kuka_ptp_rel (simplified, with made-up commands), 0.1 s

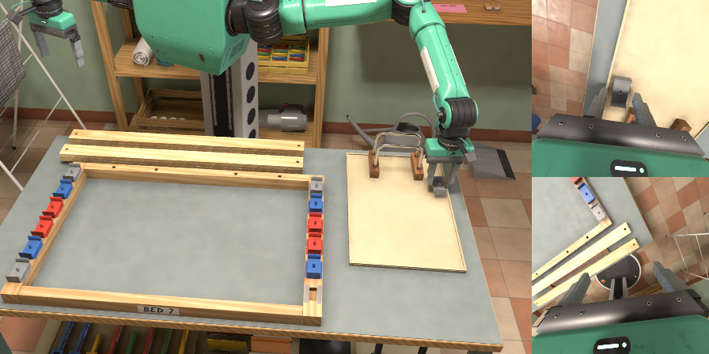R joints 115 36 -89 110 -66 97 -105, 486 -120 321, 0 0 -100, 0 -100 0, 110. L joints 69 117 -94 84 -77 69 -7, 188 834 52, 0 0 -100, 47 -88 0, 45. Torso joints 594. Base. Camera 1377 935 1012, -67 -35 -65, -46 89 0

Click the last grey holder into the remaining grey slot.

L: PTP_REL {A1 -0.09, A2 -0.32, A3 -0.82, A4 -0.03, A5 0.12, A6 -0.93, A7 0.10}
